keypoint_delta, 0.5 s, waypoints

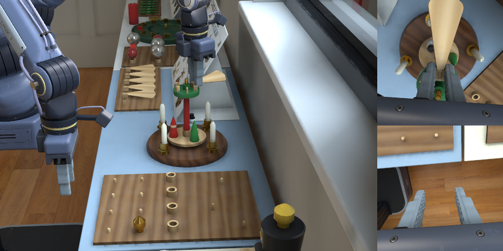R -248 609 978, 0 100 0, 5 0 -100, 40. L 15 555 1385, 2 100 2, 56 0 -83, 12. Base. Camera 743, 0 44 90, 100 1 0

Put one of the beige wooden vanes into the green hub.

L500499500509501488492501513 B500500500
